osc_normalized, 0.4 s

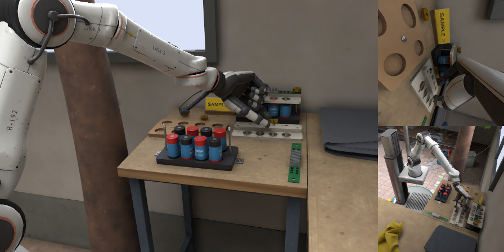R 606 -530 48, -14 -75 -64, 98 -19 1, 21, tips 21 37 177, 22 97 178, 9 61 105, -14 57 93, -30 56 84. Base. Camera -345 -410 438, 91 11 -39, 9 -99 -7

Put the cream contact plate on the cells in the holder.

[0.000, 0.002, -0.127, 0.000, 0.000, 0.000, 0.70, 0.000, 0.000, 0.000, 0.000, 0.000, 0.000, 0.000, 0.000, 0.000, 0.000, 0.000, 0.000, 0.000, 0.000, 0.000, 0.000, 0.000, 0.000]
